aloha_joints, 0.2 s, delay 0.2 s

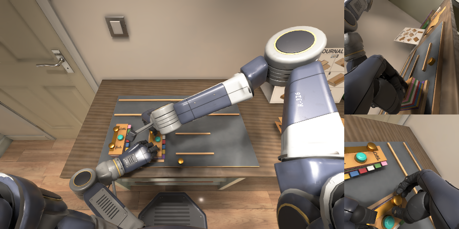R joints 4 101 -115 106 52 -55 88, 399 86 964, -1 -1 -100, 84 54 -1, 27, tips 15 25 125, 24 67 125, 7 68 126, -10 40 65, -22 40 58. L joints 72 -45 -22 127 58 -106 -118, 302 69 948, 53 -40 -75, -25 77 -59, 0, tips 21 -44 80, 17 -48 124, 6 -44 74, -10 -40 66, -22 -39 59. Torso joints 627. Base. Head 0 54. Camera 105 0 1478, 59 0 -81, 0 -100 0
[1.259, -0.782, -0.391, 2.223, 1.017, -1.853, -2.059, 0.00, 0.021, -0.044, 0.080, 0.017, -0.048, 0.124, 0.006, -0.044, 0.074, -0.010, -0.040, 0.066, -0.022, -0.039, 0.059, 0.067, 1.755, -2.012, 1.848, 0.907, -0.952, 1.539, 0.28, 0.015, 0.025, 0.125, 0.024, 0.067, 0.125, 0.007, 0.068, 0.126, -0.010, 0.040, 0.065, -0.022, 0.040, 0.058, 0.627, 0.000, 0.000, 0.000, -0.001, 0.944]

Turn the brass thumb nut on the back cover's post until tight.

[1.258, -0.783, -0.393, 2.218, 1.012, -1.849, -2.061, 0.00, 0.022, -0.044, 0.081, 0.017, -0.048, 0.125, 0.006, -0.043, 0.074, -0.010, -0.040, 0.067, -0.022, -0.038, 0.060, 0.149, 1.873, -2.131, 1.790, 1.221, -0.436, 0.841, 0.27, 0.015, 0.026, 0.125, 0.024, 0.067, 0.125, 0.007, 0.067, 0.126, -0.010, 0.040, 0.065, -0.021, 0.039, 0.059, 0.627, 0.000, 0.000, 0.000, -0.001, 0.944]
